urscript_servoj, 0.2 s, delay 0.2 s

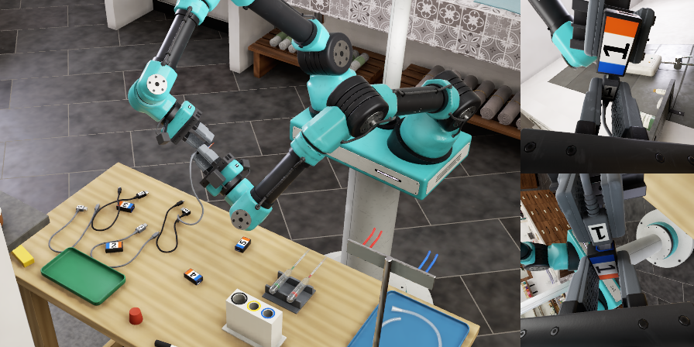R joints 1 37 87 28 78 134, 585 -187 243, -32 72 -62, 46 -45 -76, 24. L joints -12 65 82 112 92 -86, 637 -153 249, 10 -83 55, 46 -45 -76, 15. Camera 1722 921 1362, -61 -50 -61, -63 77 0
servoj([0.0094, 0.6537, 1.5222, 0.4886, 1.3668, 2.3405]) # right
rq_move(190) # right
servoj([-0.2163, 1.1401, 1.4399, 1.9625, 1.6090, -1.4993]) # left
rq_move(215) # left

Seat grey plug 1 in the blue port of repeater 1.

servoj([0.0085, 0.6547, 1.5212, 0.4896, 1.3654, 2.3411]) # right
rq_move(255) # right
servoj([-0.2223, 1.1403, 1.4658, 1.9653, 1.6173, -1.5240]) # left
rq_move(254) # left
